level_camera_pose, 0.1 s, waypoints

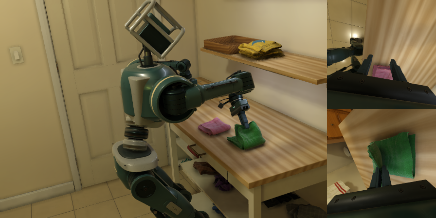R 336 665 1514, 21 81 -55, -30 59 75, 5. L 89 612 1815, 9 100 3, 94 -9 34, 50. Base. Camera 1524, -3 33 94, 100 9 0
R584666628521581445470559575005 L522653704509600503594491534050 B500500500

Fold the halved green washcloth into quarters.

R582671633522578442471562573000 L522653704509600502594491534050 B500499500
